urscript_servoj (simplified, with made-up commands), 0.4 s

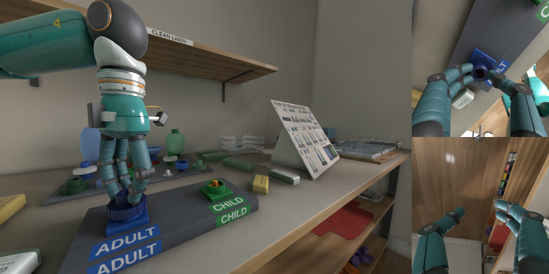R joints 112 101 -77 121 104 -86 -11, 431 -336 127, 0 0 -100, 55 84 0, 56, tips 0 -37 146, 12 36 147, -12 36 147. L joints 90 78 -53 141 -87 94 -24, 350 200 73, -1 2 -100, -32 -95 -2, 22, tips 0 20 145, 12 -20 146, -12 -19 146. Torso joints 358. Base. Camera 181 24 182, 96 26 -11, 26 -97 0
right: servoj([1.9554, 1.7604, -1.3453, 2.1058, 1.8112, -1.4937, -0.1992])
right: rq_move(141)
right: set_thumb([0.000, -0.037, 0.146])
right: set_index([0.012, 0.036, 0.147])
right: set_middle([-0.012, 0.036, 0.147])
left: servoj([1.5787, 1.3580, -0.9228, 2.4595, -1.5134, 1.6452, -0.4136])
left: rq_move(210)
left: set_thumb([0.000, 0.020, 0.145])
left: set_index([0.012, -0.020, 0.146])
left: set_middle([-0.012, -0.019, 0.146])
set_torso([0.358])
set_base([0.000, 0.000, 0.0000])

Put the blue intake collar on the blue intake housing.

right: servoj([1.9564, 1.7610, -1.3446, 2.1058, 1.8119, -1.4948, -0.1992])
left: servoj([1.5634, 1.3692, -0.9091, 2.4829, -1.5309, 1.6394, -1.2708])
left: rq_move(240)
left: set_thumb([0.000, 0.003, 0.138])
left: set_index([0.012, -0.007, 0.142])
left: set_middle([-0.012, -0.003, 0.140])
set_base([0.000, 0.000, 0.0001])
